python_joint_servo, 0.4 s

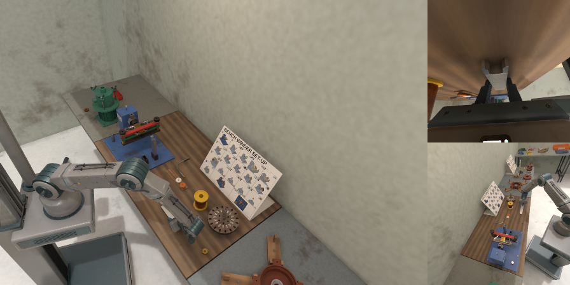R joints 29 62 0 82 30 77 23, 518 -134 838, -25 69 -68, -94 -34 0, 31. Torso joints 558. Base. Camera 366 -853 2033, 30 67 -68, 94 -33 9
arm.servo_j([0.511, 1.085, -0.001, 1.437, 0.518, 1.337, 0.403])
arm.gripper.move(0.031)
torso.move(0.558)
base.move(0.000, 0.000, 0.000)

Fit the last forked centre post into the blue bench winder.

arm.servo_j([0.467, 0.994, -0.008, 1.504, 0.481, 1.313, 0.401])
arm.gripper.move(0.021)
